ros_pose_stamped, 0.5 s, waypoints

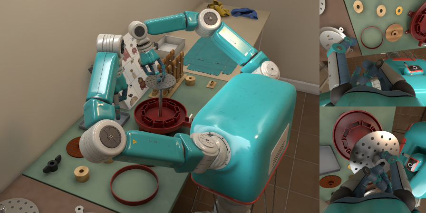R 439 -52 1028, -37 -6 -93, -77 57 27, 0, tips 0 26 78, 28 0 128, 0 25 125, 15 0 92. L 356 297 1120, 0 0 -100, 72 -70 0, 14, tips 0 -26 78, 53 0 123, 0 -53 123, 15 0 89. Base. Camera -257 950 1760, 45 -67 -59, -83 -56 0
right_pose: {position: {x: 0.4392, y: -0.0518, z: 1.0277}, orientation: {x: 0.458, y: -0.868, z: -0.061, w: 0.183}}
right_gripper: {position: 0.0000}
right_thumb: {thumb_x: 0.0000, thumb_y: 0.0258, thumb_z: 0.0784}
right_index: {index_x: 0.0278, index_y: 0.0000, index_z: 0.1278}
right_middle: {middle_x: 0.0000, middle_y: 0.0249, middle_z: 0.1253}
right_ring: {ring_x: 0.0146, ring_y: 0.0000, ring_z: 0.0918}
left_pose: {position: {x: 0.3558, y: 0.2975, z: 1.1204}, orientation: {x: 0.921, y: 0.389, z: -0.002, w: 0.001}}
left_gripper: {position: 0.0139}
left_thumb: {thumb_x: 0.0000, thumb_y: -0.0260, thumb_z: 0.0777}
left_index: {index_x: 0.0528, index_y: 0.0000, index_z: 0.1231}
left_middle: {middle_x: 0.0000, middle_y: -0.0533, middle_z: 0.1230}
left_ring: {ring_x: 0.0148, ring_y: 0.0000, ring_z: 0.0889}
base: {forward: 0.0000, left: 0.0000, turn_left: 0.000}

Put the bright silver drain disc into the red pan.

right_pose: {position: {x: 0.4390, y: -0.0520, z: 0.9356}, orientation: {x: 0.459, y: -0.868, z: -0.064, w: 0.180}}
right_thumb: {thumb_x: 0.0000, thumb_y: 0.0239, thumb_z: 0.0856}
right_index: {index_x: 0.0086, index_y: 0.0000, index_z: 0.1210}
right_middle: {middle_x: 0.0000, middle_y: 0.0076, middle_z: 0.1185}
right_ring: {ring_x: 0.0178, ring_y: 0.0000, ring_z: 0.0814}
left_pose: {position: {x: 0.3560, y: 0.2973, z: 1.1204}, orientation: {x: 0.921, y: 0.389, z: -0.002, w: 0.001}}
left_gripper: {position: 0.0156}
left_thumb: {thumb_x: 0.0000, thumb_y: -0.0238, thumb_z: 0.0854}
left_index: {index_x: 0.0531, index_y: 0.0000, index_z: 0.1230}
left_middle: {middle_x: 0.0000, middle_y: -0.0532, middle_z: 0.1230}
left_ring: {ring_x: 0.0170, ring_y: 0.0000, ring_z: 0.0796}
